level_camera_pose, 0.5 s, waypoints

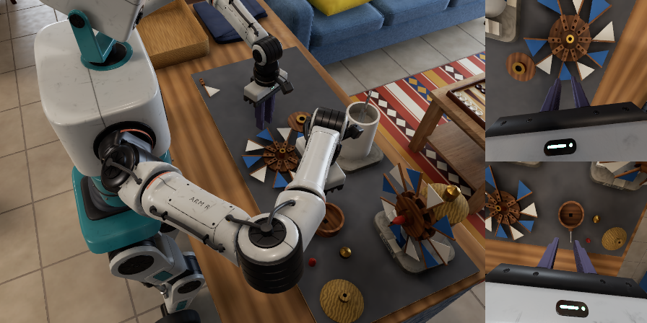R 156 790 490, 0 100 0, 38 0 -92, 38. L 60 864 813, 1 100 0, -70 0 -71, 26. Base. Camera 1770, -1 79 61, 100 1 0
R539698372500600500538500408038 L515716453501600500430500429026 B500500500

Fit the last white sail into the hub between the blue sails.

R539697372500600500538500408038 L483716491500600500415500447026
